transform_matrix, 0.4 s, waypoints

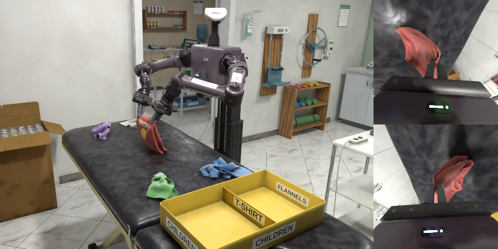R 517 -94 1025, 40 33 -86, -91 3 -41, 7. L 522 56 1027, 38 -36 -85, 91 -3 42, 8. Base. Camera 1451 1521 1576, -59 -75 -31, -79 62 2
right matrix: 0.107 -0.910 0.399 0.517 -0.945 0.032 0.326 -0.094 -0.310 -0.412 -0.857 1.025; gripper: 0.007
left matrix: 0.174 0.908 0.381 0.522 0.934 -0.030 -0.356 0.056 -0.311 0.418 -0.853 1.027; gripper: 0.008
base: 0.000 0.000 0.000

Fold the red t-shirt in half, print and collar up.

right matrix: 0.137 -0.820 0.556 0.571 -0.951 0.048 0.305 -0.103 -0.277 -0.570 -0.773 1.069; gripper: 0.006
left matrix: 0.244 0.818 0.520 0.580 0.927 -0.040 -0.372 0.047 -0.283 0.573 -0.769 1.071; gripper: 0.006
